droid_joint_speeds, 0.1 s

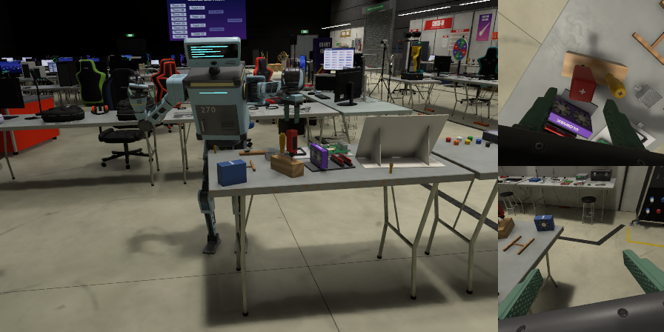R joints 16 46 70 141 -74 88 -15, 319 -388 356, 78 50 -36, 59 -79 18, 110. L joints 121 45 -74 47 -101 108 -49, 607 489 279, 0 0 -100, -77 -63 0, 64. Torso joints 424. Base. Camera 2381 550 611, -94 -15 -30, -15 99 -2

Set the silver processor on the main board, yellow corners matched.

[0.00, -0.04, 0.14, 0.04, 0.09, 0.07, 0.01, 0.00, -0.01, 0.15, 0.04, 0.28, 0.05, 0.05, 0.13, 0.42, 0.000, -0.050, -0.005, 0.10]
